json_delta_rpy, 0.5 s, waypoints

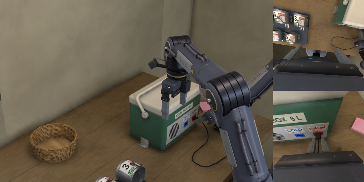R 487 -321 863, 74 -7 -67, -9 -100 0, 17. L 445 -1 1093, 0 0 -100, 0 -100 0, 110. Base. Camera -111 1084 1828, 48 -73 -48, -83 -56 2

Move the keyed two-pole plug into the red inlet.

{"right": {"position": {"x": 11.3, "y": -0.9, "z": 0.2}, "rotation": {"roll": -0.1, "pitch": -0.2, "yaw": 0.1}, "grip": 0.00}, "left": {"position": {"x": 0.3, "y": 0.0, "z": -0.1}}}
